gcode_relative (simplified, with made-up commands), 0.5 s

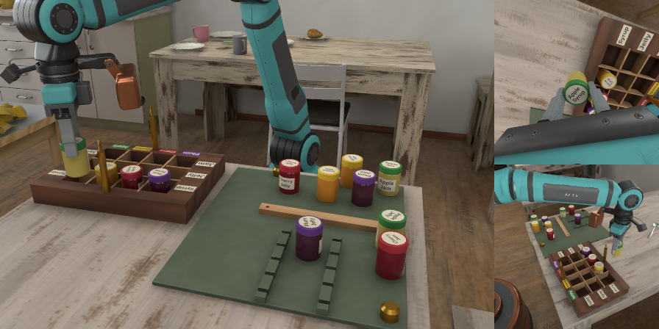R 839 -151 158, 0 1 -100, -79 -61 0, 43. Camera 1388 472 467, -82 -40 -42, -44 90 -1

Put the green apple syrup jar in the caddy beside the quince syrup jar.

G91 G1 X-59.7 Y-55.5 Z-33.1 A0.1 B0.4 C2.1 S39.0
